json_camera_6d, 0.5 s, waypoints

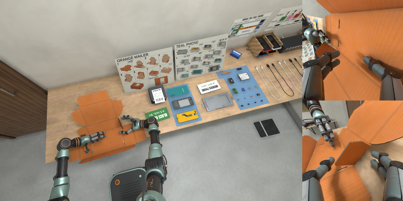R -209 178 1073, -94 10 33, 8 -87 49, 87, tips 0 -52 146, 12 52 147, -12 51 147. L -351 261 1046, 70 -2 71, -59 55 59, 55, tips 0 34 145, 12 -38 147, -12 -38 147. Base. Camera 1094, -3 -39 -92
{"right": {"position": [-0.209, 0.178, 1.073], "rotation": [-0.332, -0.491, -0.805, 0.084, -0.866, 0.494], "gripper": 0.087, "thumb": [0.000, -0.052, 0.146], "index": [0.012, 0.052, 0.147], "middle": [-0.012, 0.051, 0.147]}, "left": {"position": [-0.351, 0.261, 1.046], "rotation": [0.405, 0.834, -0.376, -0.587, 0.552, 0.592], "gripper": 0.055, "thumb": [0.000, 0.034, 0.145], "index": [0.012, -0.038, 0.147], "middle": [-0.012, -0.038, 0.147]}, "base": [0.000, 0.000, 0.000]}

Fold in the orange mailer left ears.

{"right": {"position": [-0.258, 0.187, 1.082], "rotation": [-0.350, -0.433, -0.831, 0.047, -0.894, 0.446], "gripper": 0.087, "thumb": [0.000, -0.052, 0.146], "index": [0.012, 0.052, 0.147], "middle": [-0.012, 0.051, 0.147]}, "left": {"position": [-0.350, 0.266, 1.053], "rotation": [0.405, 0.830, -0.385, -0.582, 0.558, 0.591], "gripper": 0.082, "thumb": [0.000, 0.061, 0.145], "index": [0.012, -0.037, 0.147], "middle": [-0.012, -0.038, 0.147]}, "base": [0.000, 0.000, 0.000]}
